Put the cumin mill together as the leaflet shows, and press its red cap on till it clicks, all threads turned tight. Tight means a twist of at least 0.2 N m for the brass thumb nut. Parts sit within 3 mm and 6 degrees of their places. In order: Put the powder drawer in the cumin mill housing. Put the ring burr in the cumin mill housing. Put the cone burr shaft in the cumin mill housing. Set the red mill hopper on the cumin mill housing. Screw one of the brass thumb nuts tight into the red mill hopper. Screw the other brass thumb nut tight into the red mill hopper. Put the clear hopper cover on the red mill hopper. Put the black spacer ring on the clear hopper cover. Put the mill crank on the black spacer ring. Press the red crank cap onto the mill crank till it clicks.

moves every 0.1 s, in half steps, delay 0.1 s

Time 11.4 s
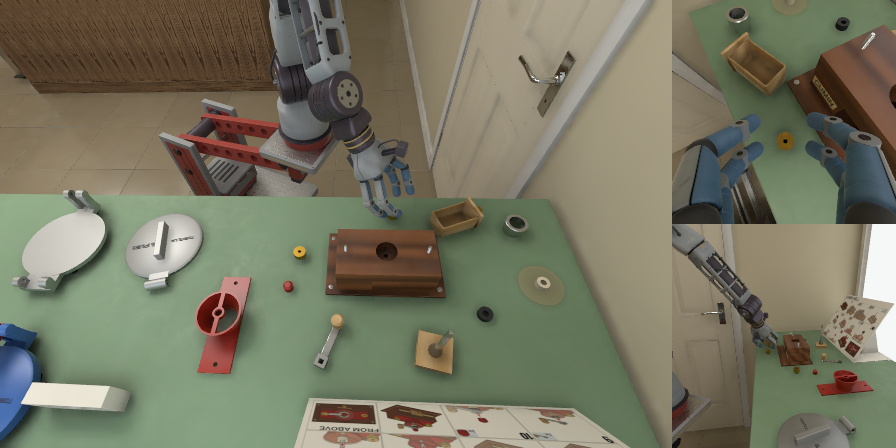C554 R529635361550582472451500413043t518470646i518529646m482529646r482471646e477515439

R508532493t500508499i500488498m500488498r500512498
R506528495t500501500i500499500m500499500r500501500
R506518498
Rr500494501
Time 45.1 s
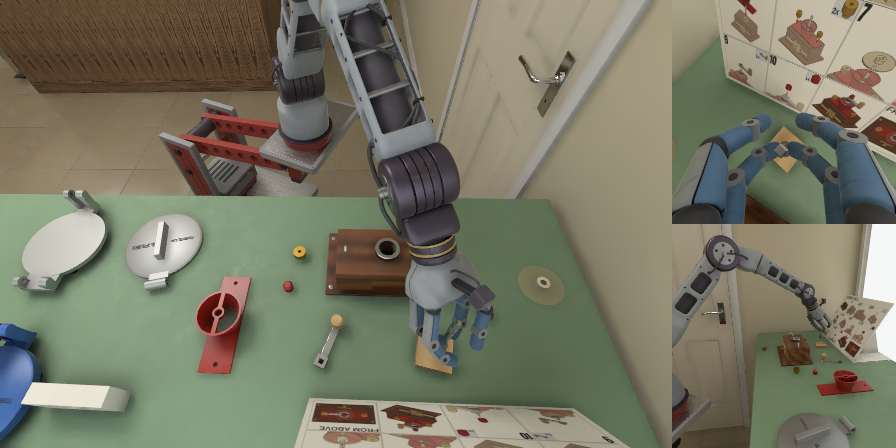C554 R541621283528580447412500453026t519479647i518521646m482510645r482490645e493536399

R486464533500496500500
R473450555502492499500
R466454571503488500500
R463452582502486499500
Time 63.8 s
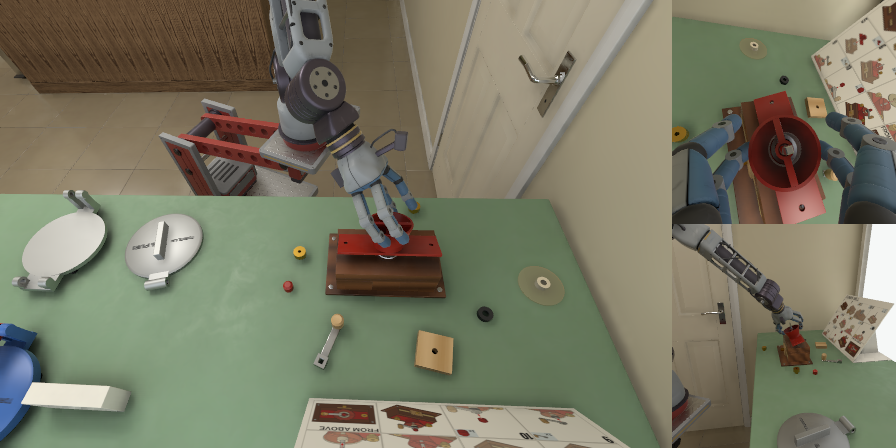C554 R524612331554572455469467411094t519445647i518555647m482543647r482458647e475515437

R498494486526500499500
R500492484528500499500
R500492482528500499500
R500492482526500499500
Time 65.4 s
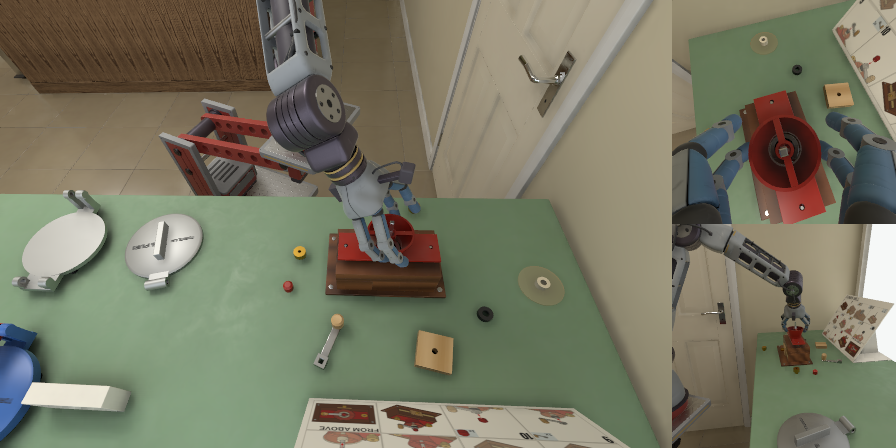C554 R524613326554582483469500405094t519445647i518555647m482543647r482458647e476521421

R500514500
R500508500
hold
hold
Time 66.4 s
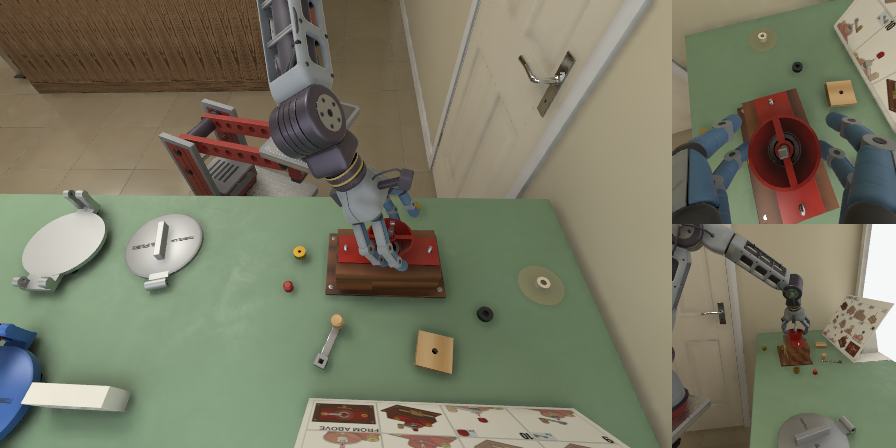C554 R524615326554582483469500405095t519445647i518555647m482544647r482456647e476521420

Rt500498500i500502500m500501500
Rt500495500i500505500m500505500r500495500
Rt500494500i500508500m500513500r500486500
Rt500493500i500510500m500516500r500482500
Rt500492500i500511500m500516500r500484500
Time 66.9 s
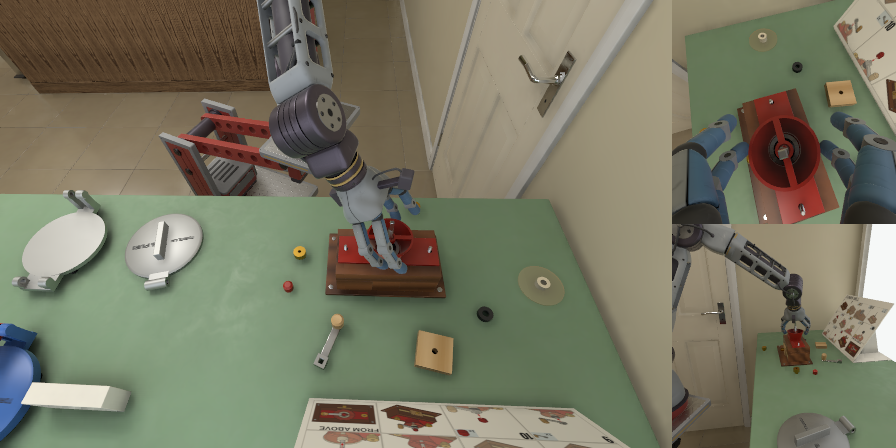C554 R524615326554582483469500405110t519437647i518564647m482556647r482443647e476521420

Rt500492500i500510500m500513499r500488499
Rt500492500m500511499r500489499
Rt500497500m500509499r500491499
Rt500498500
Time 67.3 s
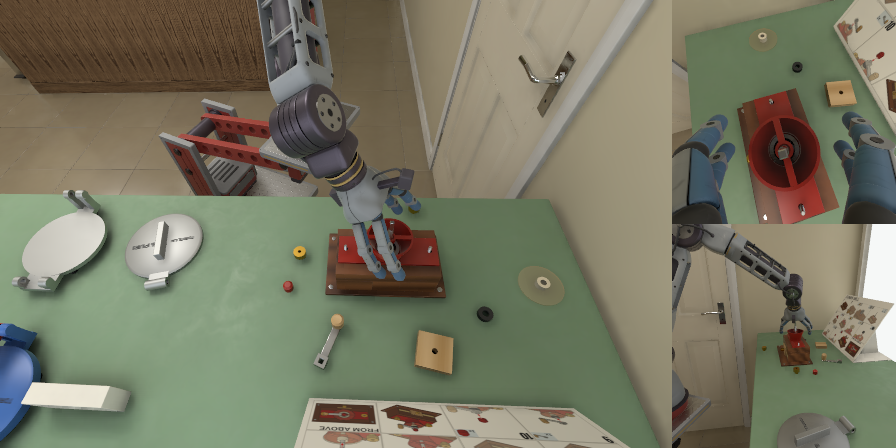C554 R524615326554582483469500405126t519428647i518574647m482572646r482428646e476521420

Rt500498500
R500498500t500503500i500499500m500497501r500503501
R500480500t500509500i500495500m500493501r500507501
R498458501t500512500i500492500m500490500r500510500
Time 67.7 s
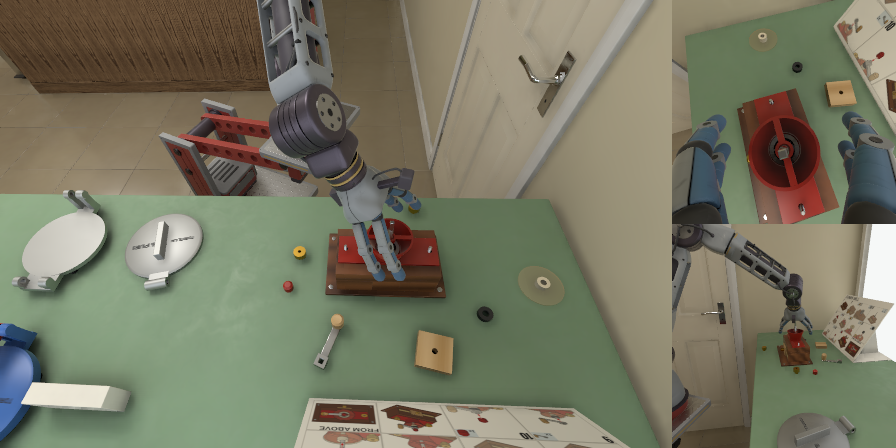C554 R524614326554582483469500405124t519431647i518572647m482571647r482429647e476521421

R502436509498496504500t500510500i500490500m500490500r500510500
R511424519496488511500t500507499i500490499m500490499r500510499
R524432540491478521500t500505500i500490500m500490500r500510500
R534456561489468528500t500504500i500490500m500490500r500510500
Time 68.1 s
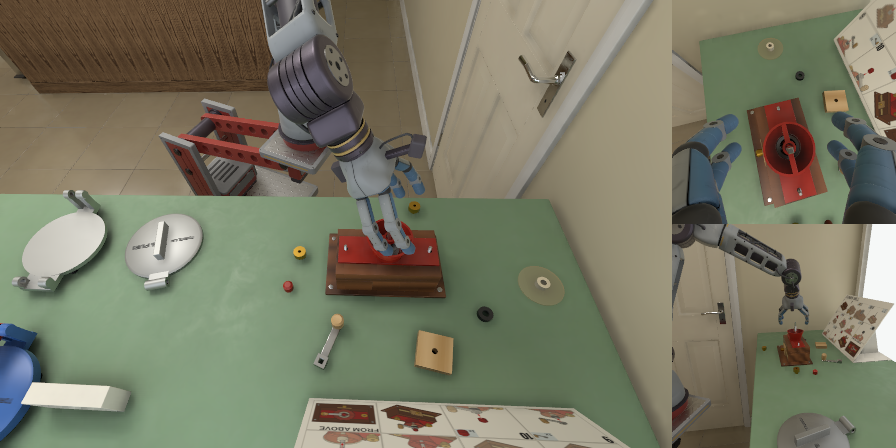C554 R527600330549586484478495403100t519443647i518559647m482557647r482443647e477518429

R544496578486460533500t500505500i500489500m500489500r500511500
R547534586487454537500t500506500i500489500m500489499r500511499
R547560586491448539500t500507500i500489496m500488494r500511494
R543574581497446539500t500508500i500489491m500489489r500511490
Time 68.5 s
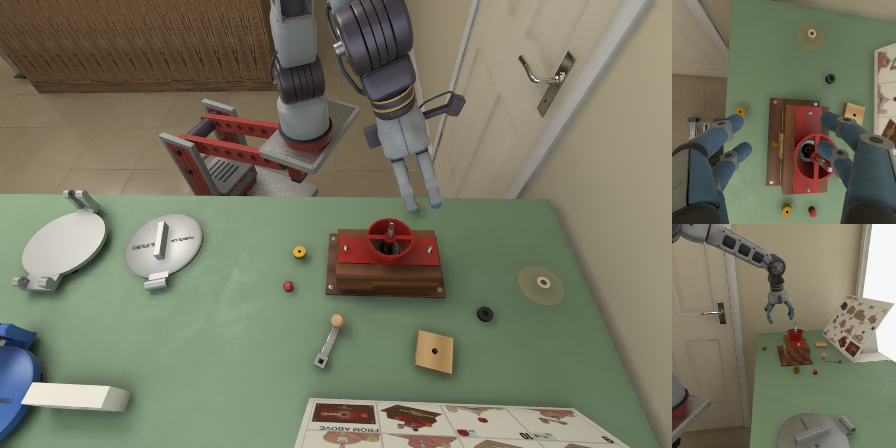C554 R536605348530595489513485402079t519450647i518545646m482543645r482456645e481516437

R541586575501446538500t500508498i500489488m500489487r500511487
R539590570504446539500t500508494i500490488m500491490r500510490
R532592559506454532500t500508491i500496494m500496495r500504494
R527588550507464523500t500509488i500496496m500497497r500503497
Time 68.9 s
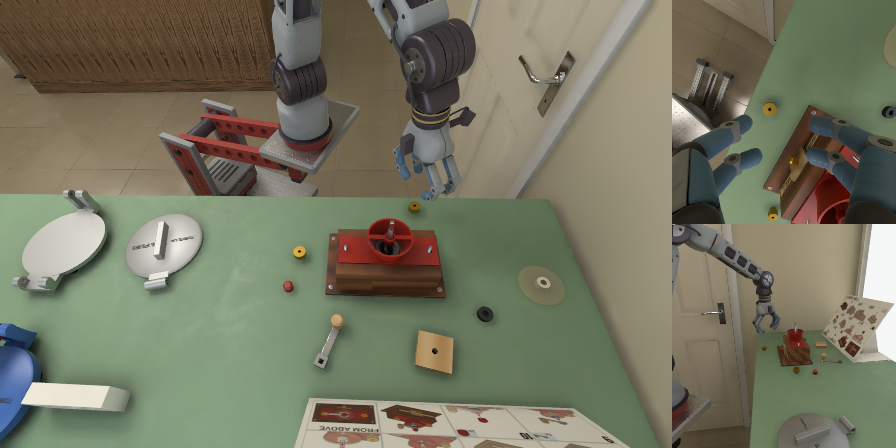C554 R543624363506600498551495414055t519461641i518532632m482530632r482469632e490518433

R516570534506478513500t500509489m500499499
R507548518t500507498m500496499r500504499
R501526507t500504503i500489496m500488496r500512496
R501514502t500496502i500499500m500500501r500500501
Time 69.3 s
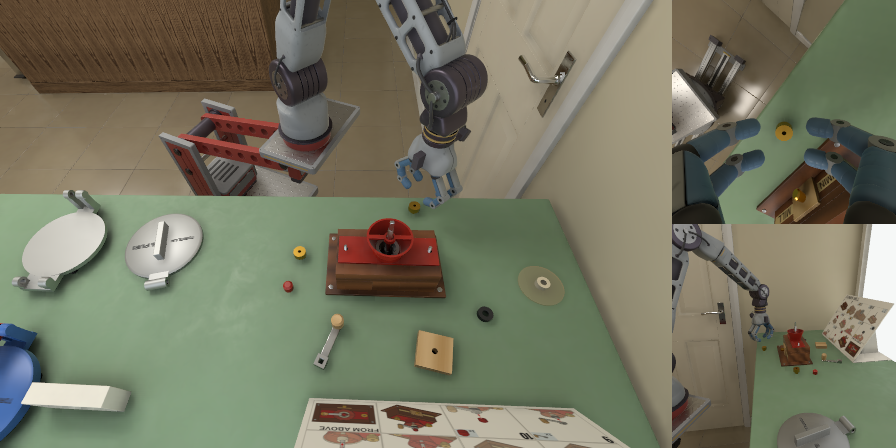C554 R545635368499600501560501420041t519470635i518528630m482525630r482474629e496520430

R500504500t500499496m500504501r500497501
R500502500t500502496m500506502
Rt500503497
hold
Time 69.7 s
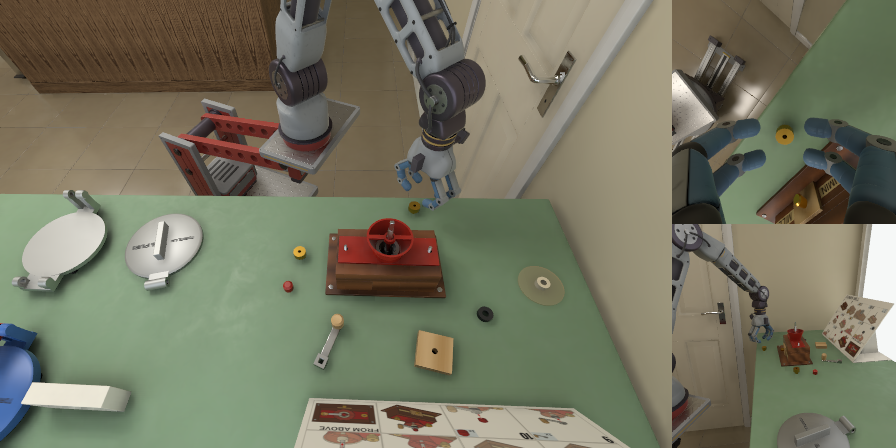C554 R545636368500600501560501420042t519471631i518529631m482529631r482471630e496521429

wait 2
R501516502t500503500i500499500m500498500r500501500
R501534502i500498499m500498499
R501544502t500505499i500493498m500493498r500507498
R503542500t500501500i500498500m500499500r500502500
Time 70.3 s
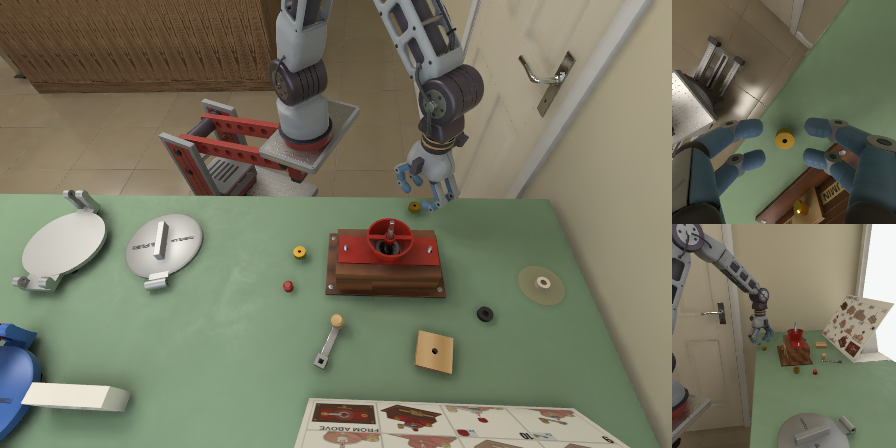C554 R545641368500600501560501420038t519473631i518527630m482527630r482472630e498522427

R503534500t500502499i500496499m500495499r500505499
R500524500t500499500i500502501m500502501r500499501
R500512500
Ri500502501r500498501
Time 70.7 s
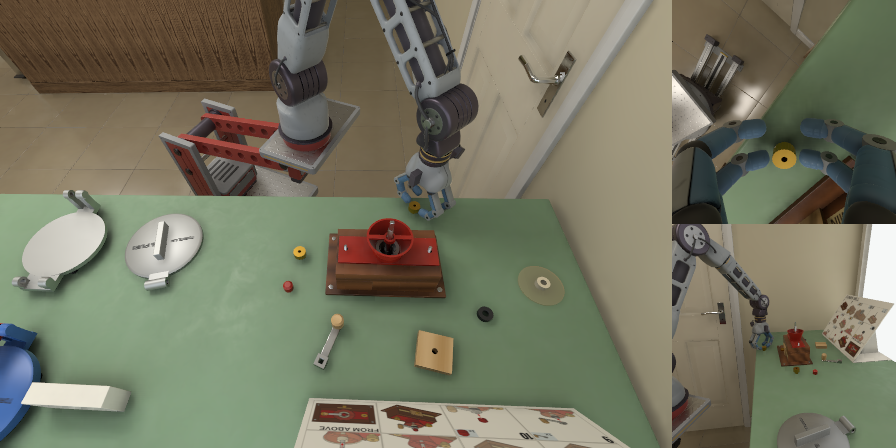C554 R545647368500600501560501420034t518475630i518525630m482524630r482476630e500524425

hold
hold
Rt500504500i500497500m500496500r500503500
Rt500506500i500493500m500493500r500507500
Ri500490500m500490500r500510500
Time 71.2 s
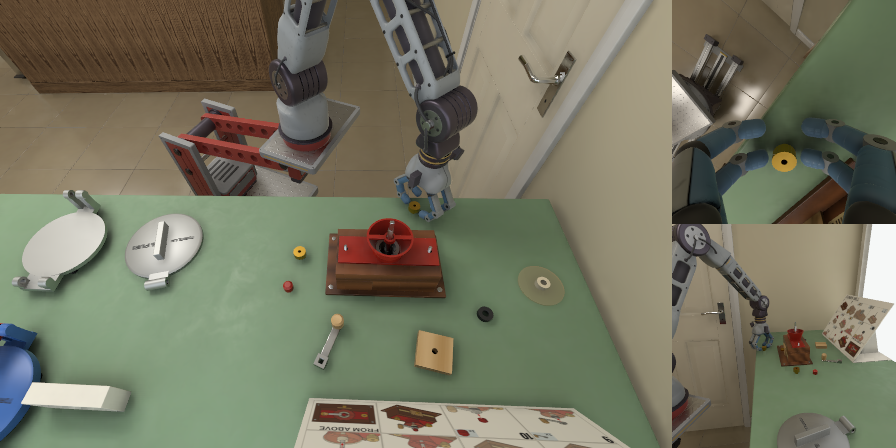C554 R545647368500600501560501420030t519477630i518523630m482523631r482477631e500524425

Ri500495500m500495500r500505500
Rt500502500i500495500r500501500
Rm500500499r500499499
Rt500503500
Rt500504500
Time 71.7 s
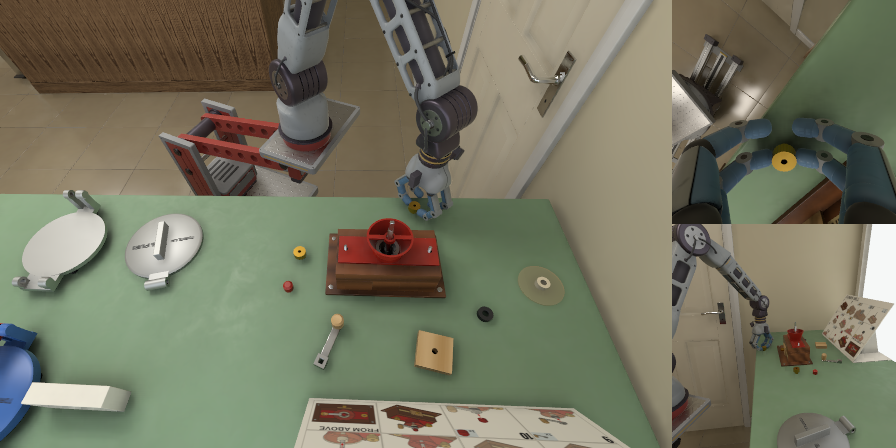C554 R545647368500600500560500420018t518482630i518515630m482520631r482480631e500524425

Rt500501499i500497498m500496498r500504498
R500498500t500504497i500490495m500488495r500512495
R500488500t500509494i500483490m500481490r500519490
R500478500t500510494i500483490m500479488r500521488
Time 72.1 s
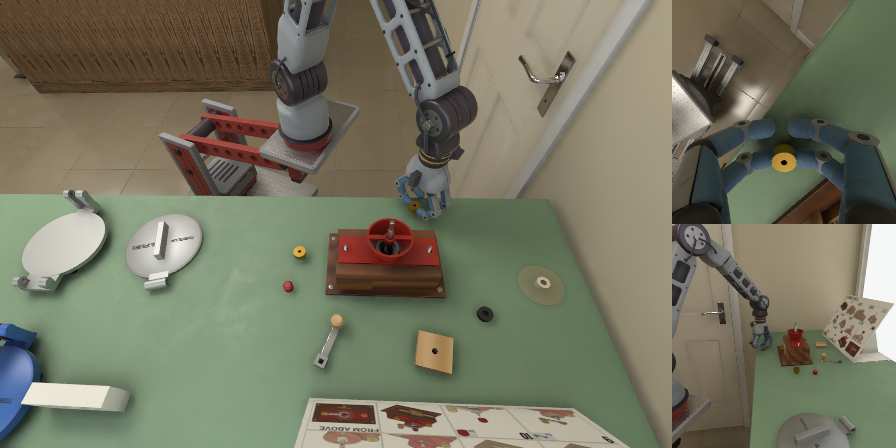C554 R545646368500600501560501420003t518487627i518506626m482518630r482482630e499523425

R498472501t500506497i500491495m500481490r500519490
R500472500t500501500i500499500m500485492r500515492
R500480500t500495505i500512507m500497501r500504501
hold
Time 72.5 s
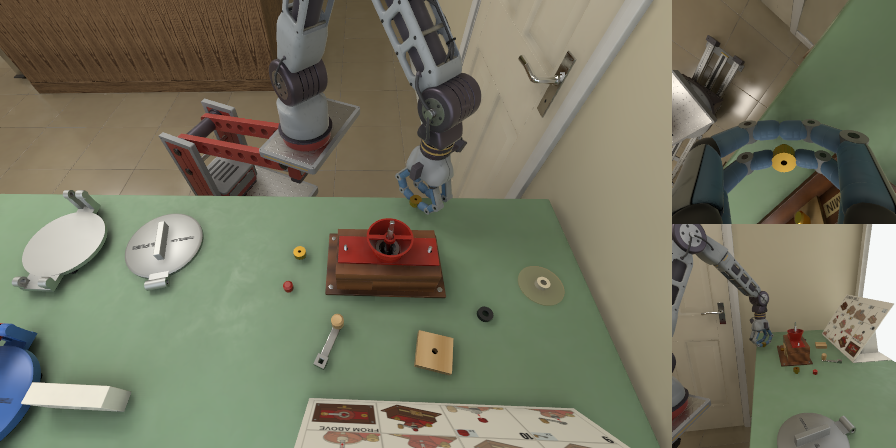C554 R545641368500600501560500420000t519489627i518505626m482518630r482481630e498522427

Rm500496501r500505501
Rr500506499
Rm500494498r500507498
Rm500493497r500507497
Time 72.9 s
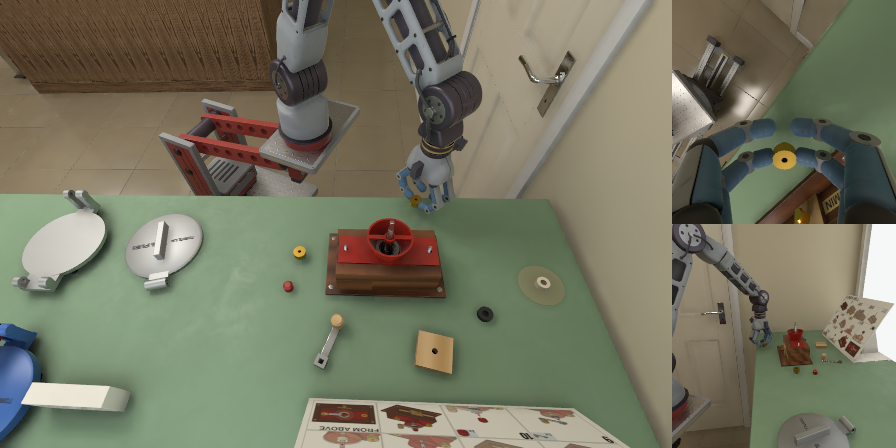C554 R545641368500600501560501420014t519485631i518514631m482519633r482482633e497522427

R499496498m500492497r500508497
R499478490498498501500m500491496
R499456480r500509496
R499442459500496500500m500490495
